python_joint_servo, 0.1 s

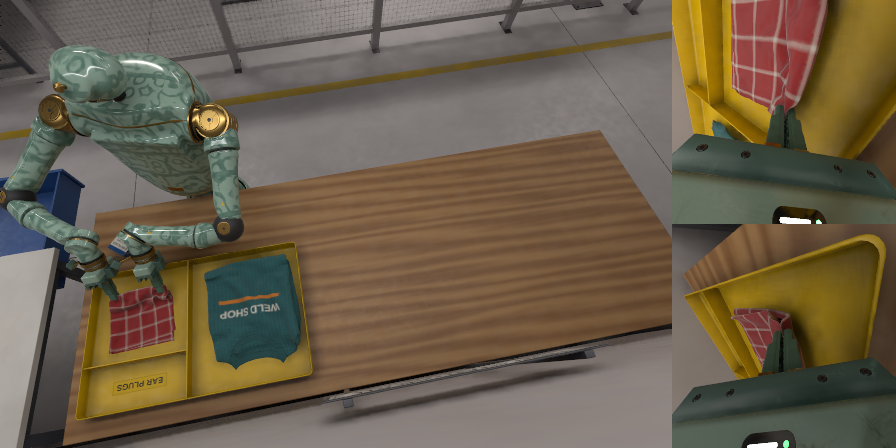R joints 70 36 -81 107 57 -80 -6, 559 -103 53, 57 17 -80, -77 -22 -60, 2. L joints 70 15 -85 101 67 -121 49, 519 40 45, 57 16 -81, -78 -23 -59, 3. Torso joints 290. Base. Camera 735 685 1137, -42 -6 -91, -10 99 -3
right.servo_j([1.222, 0.623, -1.419, 1.871, 0.988, -1.396, -0.113])
right.gripper.move(0.002)
left.servo_j([1.213, 0.253, -1.490, 1.761, 1.165, -2.112, 0.855])
left.gripper.move(0.003)
torso.move(0.290)
base.move(0.000, 0.000, 0.000)

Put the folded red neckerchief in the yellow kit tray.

right.servo_j([1.202, 0.635, -1.429, 1.886, 0.980, -1.397, -0.104])
right.gripper.move(0.005)
left.servo_j([1.193, 0.251, -1.495, 1.765, 1.168, -2.107, 0.865])
left.gripper.move(0.000)
